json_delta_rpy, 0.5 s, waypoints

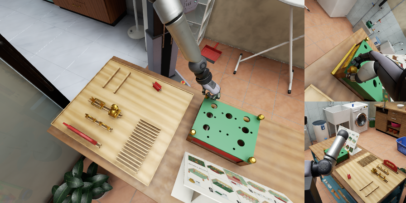R 530 -168 115, -1 0 -100, 87 49 -1, 28, tips 13 19 105, 20 60 105, 6 60 105, -9 34 55. Base. Camera 725 -581 748, -43 23 -88, 51 86 -3

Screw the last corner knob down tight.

{"arm": {"position": {"x": 1.0, "y": -2.8, "z": 5.2}, "rotation": {"roll": 0.1, "pitch": -1.0, "yaw": 66.2}, "grip": 0.34, "thumb": {"thumb_x": -0.7, "thumb_y": 1.4, "thumb_z": -0.8}, "index": {"index_x": 0.0, "index_y": -0.1, "index_z": 0.0}, "middle": {"middle_x": 0.0, "middle_y": -0.1, "middle_z": 0.0}, "ring": {"ring_x": 0.0, "ring_y": 0.0, "ring_z": 0.1}}, "base": {"forward": 0.1, "left": 0.0, "turn_left": 0.0}}
